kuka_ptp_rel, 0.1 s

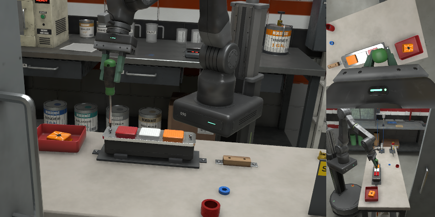R joints 2 25 86 12 47 -28, 592 -45 241, 37 14 -92, 35 -94 0, 33. Torso joints 527. Base. Camera 1318 695 546, -75 -56 -36, -62 79 5

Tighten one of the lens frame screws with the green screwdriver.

PTP_REL {A1 1.67, A2 1.50, A3 -2.86, A4 3.34, A5 5.32, A6 -12.99}
GRIP(23.0)
